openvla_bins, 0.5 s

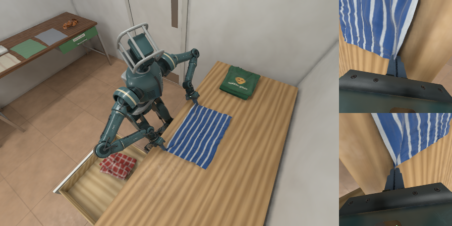R -42 261 1127, 47 71 53, 69 9 -72, 2. L 239 -79 1360, 46 72 52, -69 -8 72, 2. Base. Camera 1902, -4 -57 -82

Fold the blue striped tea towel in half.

119 135 119 129 122 132 60 135 117 131 132 123 131 55 128 128 128
